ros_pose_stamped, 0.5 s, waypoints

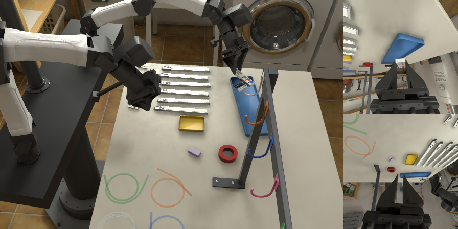R 410 -153 191, 53 17 -83, -16 98 10, 14. L 676 190 75, 50 -50 -71, 71 70 1, 23. Camera 605 -838 961, -11 65 -75, 99 17 0
right_pose: {position: {x: 0.4097, y: -0.1533, z: 0.1907}, orientation: {x: -0.062, y: 0.954, z: 0.073, w: 0.285}}
right_gripper: {position: 0.0137}
left_pose: {position: {x: 0.6761, y: 0.1900, z: 0.0749}, orientation: {x: 0.358, y: 0.853, z: -0.143, w: 0.353}}
left_gripper: {position: 0.0228}

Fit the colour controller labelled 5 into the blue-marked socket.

right_pose: {position: {x: 0.4097, y: -0.1534, z: 0.1906}, orientation: {x: -0.062, y: 0.953, z: 0.073, w: 0.286}}
left_pose: {position: {x: 0.6816, y: 0.1895, z: 0.0688}, orientation: {x: 0.365, y: 0.849, z: -0.140, w: 0.355}}
left_gripper: {position: 0.0134}
